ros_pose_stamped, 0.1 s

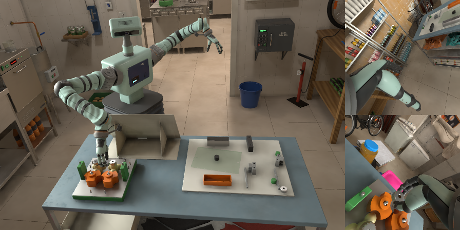R 431 -611 163, 0 0 -100, 52 -86 0, 22, tips 13 21 104, 20 57 106, 5 56 106. L 360 471 329, 0 0 -100, -100 0 0, 81, tips 13 10 103, 18 -89 104, 3 -89 105. Base. Camera 1338 -1145 1003, -56 64 -53, 78 62 -9
right_pose: {position: {x: 0.4312, y: -0.6105, z: 0.1633}, orientation: {x: -0.963, y: -0.268, z: -0.001, w: 0.001}}
right_gripper: {position: 0.0225}
right_thumb: {thumb_x: 0.0126, thumb_y: 0.0211, thumb_z: 0.1044}
right_index: {index_x: 0.0203, index_y: 0.0568, index_z: 0.1056}
right_middle: {middle_x: 0.0054, middle_y: 0.0555, middle_z: 0.1056}
left_pose: {position: {x: 0.3598, y: 0.4711, z: 0.3294}, orientation: {x: -0.707, y: 0.707, z: -0.002, w: 0.001}}
left_gripper: {position: 0.0806}
left_thumb: {thumb_x: 0.0127, thumb_y: 0.0103, thumb_z: 0.1033}
left_index: {index_x: 0.0178, index_y: -0.0890, index_z: 0.1043}
left_middle: {middle_x: 0.0034, middle_y: -0.0895, middle_z: 0.1053}
base: {forward: 0.0000, left: 0.0000, turn_left: 0.000}

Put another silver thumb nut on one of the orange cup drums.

right_pose: {position: {x: 0.4275, y: -0.6119, z: 0.1407}, orientation: {x: -0.963, y: -0.268, z: -0.001, w: 0.001}}
right_gripper: {position: 0.0079}
right_thumb: {thumb_x: 0.0130, thumb_y: 0.0319, thumb_z: 0.1015}
right_index: {index_x: 0.0193, index_y: 0.0514, index_z: 0.1041}
right_middle: {middle_x: 0.0053, middle_y: 0.0507, middle_z: 0.1040}
left_thumb: {thumb_x: 0.0127, thumb_y: 0.0102, thumb_z: 0.1033}
base: {forward: -0.0001, left: 0.0000, turn_left: 0.000}
